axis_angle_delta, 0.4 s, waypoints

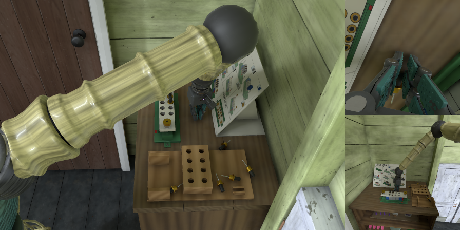R 737 -448 849, 8 6 -99, -61 79 0, 12. Base. Camera -162 -662 1852, 63 22 -74, 33 -94 0

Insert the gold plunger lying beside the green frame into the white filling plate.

position: -0.6 0.3 4.0; rotation: -0.52 -0.50 0.69 14.3; gripper: 0.7
base: 0.0 0.0 0.0
